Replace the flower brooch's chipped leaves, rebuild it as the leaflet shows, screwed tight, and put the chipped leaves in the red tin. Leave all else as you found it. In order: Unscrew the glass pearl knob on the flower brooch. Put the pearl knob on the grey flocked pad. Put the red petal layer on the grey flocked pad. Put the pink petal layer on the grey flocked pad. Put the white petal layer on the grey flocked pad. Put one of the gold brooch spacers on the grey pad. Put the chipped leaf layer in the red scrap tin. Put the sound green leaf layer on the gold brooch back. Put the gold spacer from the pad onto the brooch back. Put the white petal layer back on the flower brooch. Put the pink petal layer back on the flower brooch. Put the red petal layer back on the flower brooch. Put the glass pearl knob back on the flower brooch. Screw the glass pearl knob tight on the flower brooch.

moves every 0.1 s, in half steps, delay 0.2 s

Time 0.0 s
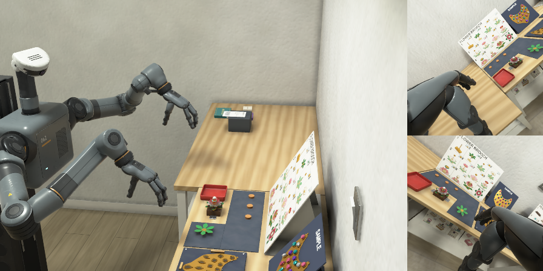C523 R454708613500600500597500474096t517487622i529606624m506607625r482607621e367698565 L476685721501600500403501525096t517513622i529394623m506393625r482393621e411688791

hold
R500496500 L500496500
R500488500e500490500 L500488500e500490500
R500478500e500478500 L500478500e500478500
R499470502e498468499 L498468499e499468502
R497460500e500462500 L498460499e500462500
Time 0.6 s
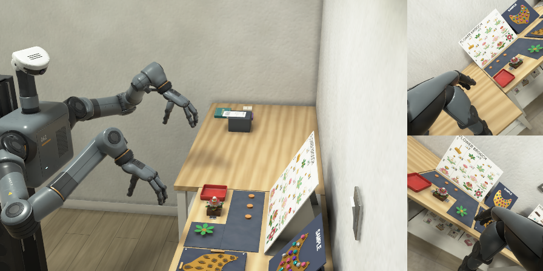C523 R454706613500600500597500474096t517487622i529606624m506607625r482607621e367697565 L476683721501600500403501525096t517513622i529394623m506393625r482393621e411687791

R498450499e503456500 L500452500e503456500
R500456500e503460500 L500456500e503460500
R500462500e502464501 L500460500e501464498
R500462500e500462500 L500462500e500462500
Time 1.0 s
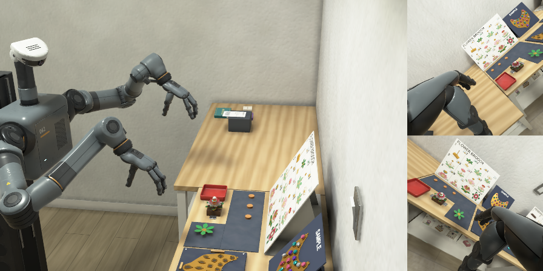C523 R453696613500600500597500474096t517487622i529606624m506607625r482607621e368689565 L476673721501600500403501526096t517513622i529394623m506393625r482393621e411679791

R500462500e500462500 L500464500e499462502
R500464500e500464500 L499466502e500464500
R500464500e500464500 L500464500e500466500
R500464500e500464500 L500464500e500464500
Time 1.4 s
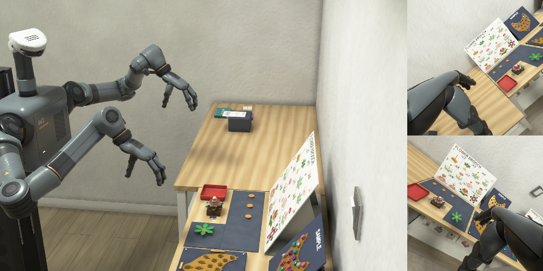C523 R453688613500600500597500474096t517487622i529606624m506607625r482607621e368681565 L476665721501600500403501525096t517513622i529394623m506393625r482393621e411670791

R500464500e500464500 L500464500e500464500
R500464500e500464500 L498464499e500466500
R500464500e500464500 L498464499e500464500
R500466500e499466502 L500464500e499464502
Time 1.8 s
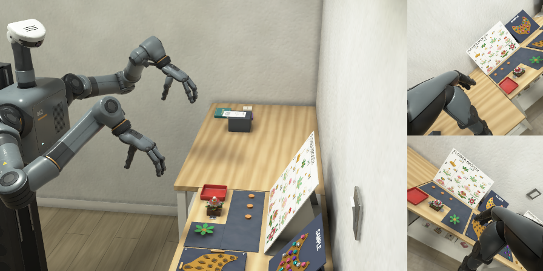C523 R454680613500600500597500474096t517487622i529606623m506607625r482607621e368673565 L476657721501600500403501525096t517513622i529394623m506393625r482393621e411662791

R500460500e500462500 L500460500e500460500
R500460500e500460500 L500462500e500462500
R500460500e500460500 L499460502e500462500
R499462502e498462499 L500462500e499462502
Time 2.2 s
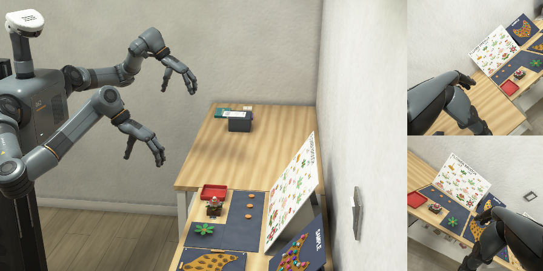C523 R454671613500600500597500474096t517487622i529606624m506607625r482607621e368664565 L476648721501600500403501526096t517513622i529394623m506393625r482393621e412654791

R499464502e500462500 L500464500e500462500
R500462500e500462500 L500462500e500462500
R500460500e500462500 L500460500e500462500
R500464500e497464500 L500464500e499464502
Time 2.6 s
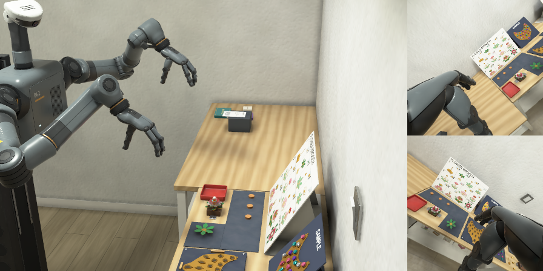C523 R454663613500600500597500474096t517487622i529606624m506607625r482607621e368656565 L476640721501600500403501525096t517513622i529394623m506393625r482393621e411645791

R500474500e493466500 L500474500e495466504
R498486499e496476499 L498484499
hold
R500498500
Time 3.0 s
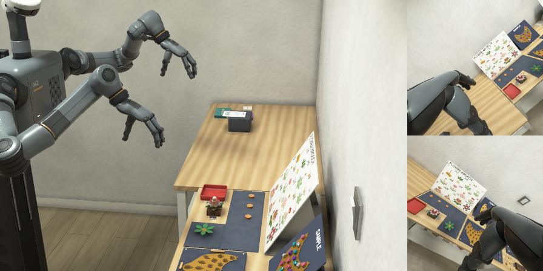C523 R454656613500600500597500474096t517487622i529606623m506607625r482607621e367647565 L476633721501600500403501525096t517513622i529394623m506393625r482393621e411637791

hold
hold
hold
B501500498
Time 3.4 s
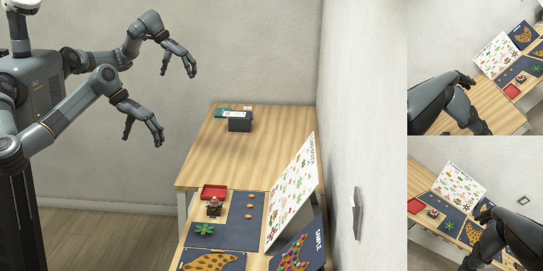C523 R454656613500600500597500474096t517487622i529606623m506607625r482607621e367647565 L476633721501600500403501525096t517513622i529394623m506393625r482393621e411636791

B508500488
B520499471
R506504495 B531499453
R511508488 L514506488 B538498442
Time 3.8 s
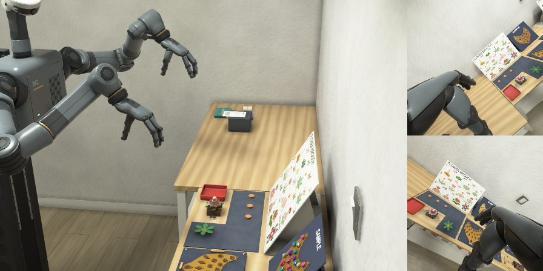C523 R453655610500600499596500472096t517487622i529606623m506607625r482607621e367647564 L478632718501600499404501528096t517513622i529394623m506393625r482393621e413636790

B543497437
R499502494 B543497437
B538498445
B530499458
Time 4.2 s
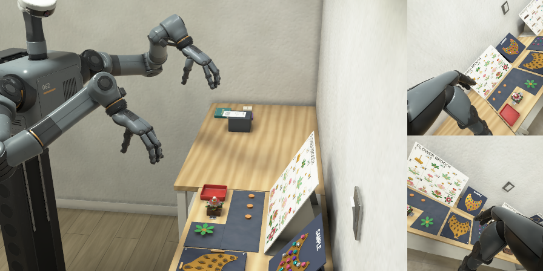C523 R455656582499600500589500455096t517487622i529606623m506607625r482607621e361647555 L499633683500600500411501545096t517513622i529394623m506393625r482393621e445636769

R494494508 B520499473
L496496509 B509500488
R499494509 L495496511
hold
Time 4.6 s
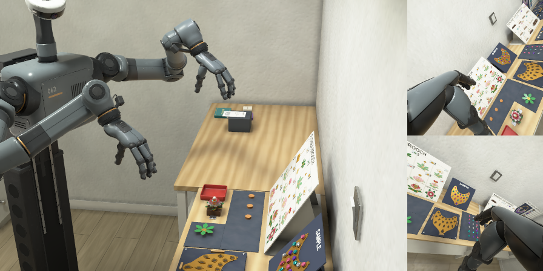C523 R453656564499600500583501445096t517487622i529606623m506607625r482607621e355647548 L508633660500600500416500555096t517513622i529394623m506393625r482393621e468636748

hold
hold
L504502495
hold
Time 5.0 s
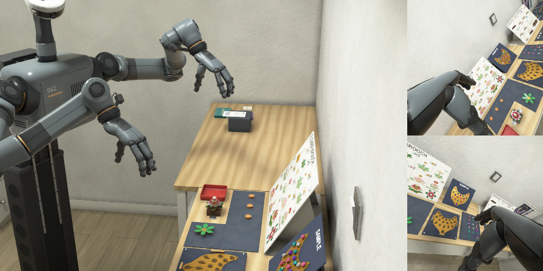C523 R453655566500600500584500445096t517487622i529606623m506607625r482607621e356646548 L507633662501600499416501555096t517513622i529394623m506393625r482393621e468636748

hold
hold
hold
hold
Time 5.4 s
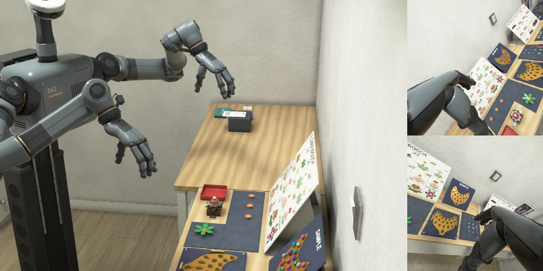C523 R453656566500600500584500445096t517487622i529606623m506607625r482607621e356647548 L508633661501600500416501555096t517513622i529394623m506393625r482393621e468636748

Lr500502500
Lr502520501
Lr504551488
Lr505562459
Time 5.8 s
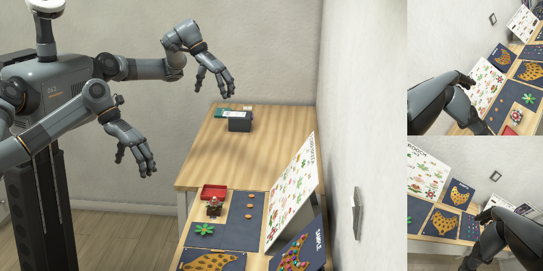C523 R453656565500600500584500445096t517487622i529606623m506607625r482607621e356647548 L508633661501600500416501555096t517513622i529394623m506393625r482395621e468636748

Lr503545449
Lr501517462
hold
Lr500500494
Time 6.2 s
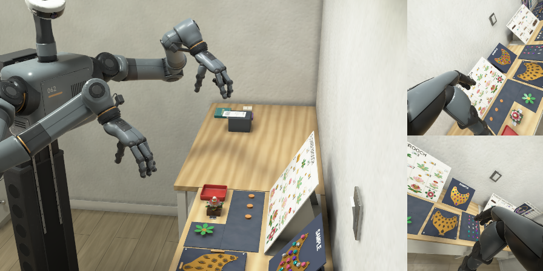C523 R453656566500600500584500445096t517487622i529606623m506607625r482607621e356647548 L508633661501600500416501555096t517513622i529394623m506393625r487460578e468636748

Lt500498501i500502501m500503500r500499496
R498500499 L500506500t500492502i499508501m500508500
R497500498 L500514497502500501500t500489502i499511501m500512500
R496500495 L501528496t500490501i499512500m500512500r500500499
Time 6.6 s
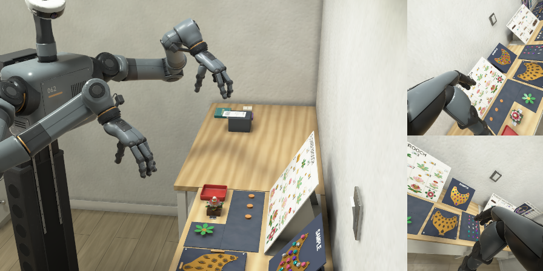C523 R453656565500600500584500445096t517487622i529606623m506607625r482607621e356647548 L508633661501600500416501555096t517512622i529395624m506395625r487460568e468636748

R496500492 L502540494t500488500i499511500m500512500
R493500490 L500552493500498500500t500490500i499512500m500512500
R491498489 L501560491t500490500i499512500m500512500
R491498489 L500570490t500489500i499512500m500512500
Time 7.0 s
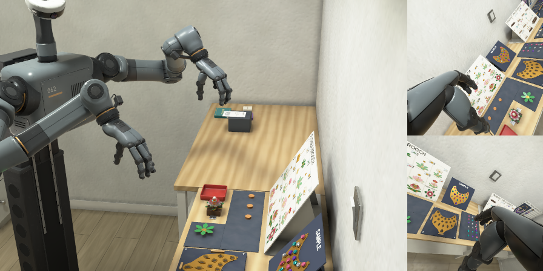C523 R452656564500600500584500445096t517487622i529606623m506607625r482607621e354647548 L508640660500600500416500555071t517498624i527411625m506410625r487460567e467639749

R489500487 L501578488500498500500t500490500i500505500m500505500
R489500485 L502586487t500492500i500504500m500505500
R487500483 L502590487t500494499i500505499m500505499r500500499
R486500482 L499592487500498500500t500501500i500502500m500502500r500501500
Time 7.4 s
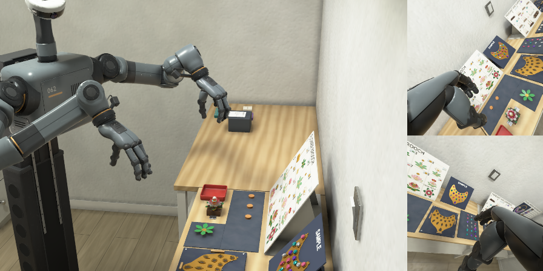C523 R449656561500600500584500445096t517487622i529606623m506607625r482607621e351646547 L509656658500600500415500553047t517485624i526422625m506421625r487460567e464645751

R487500483 L499594487t500497500i500502500m500502500r500501500
R487500483 L502596487498498499500t499500500i500498500m500499500r500500501
R486500482 L502596487t500499500i500499500
R487500483 L499594487500498500500m500499500
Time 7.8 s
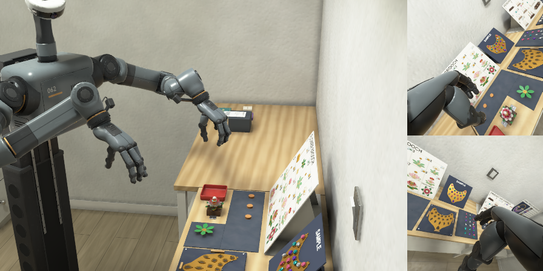C523 R447656558500600500584500445096t517487622i529606623m506607625r482607621e347646547 L509677654500600500415499553041t517482624i526425625m506425624r487460567e461652751

R487500483 L499590487
R487498483 L501586488
R489500485 L500582490
R491500489 L500572493500498497500
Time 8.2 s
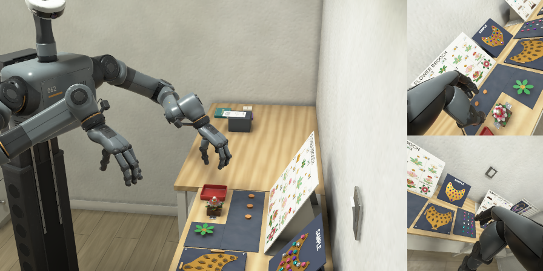C523 R444656554500600500584500445096t517487622i529606623m506607625r482607621e343646547 L509698651499600500414499552041t517482624i526424625m506424624r487460567e457661749

R491500489 L500564493e490520490
R493500490 L501554496
R494500491 L500544497
R496500495 L498530499
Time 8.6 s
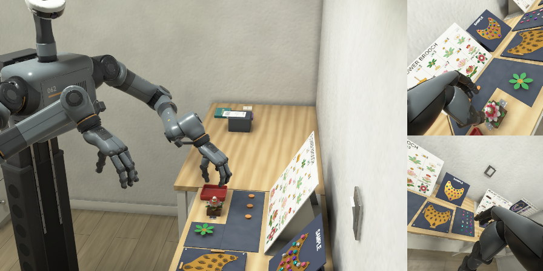C523 R442656551500600500584500445096t517487622i529606623m506607625r482607621e340645547 L510713650500600500414500551041t517482624i526424625m506424624r487460567e454667747

R497500498 L500518500
L500510500
hold
hold
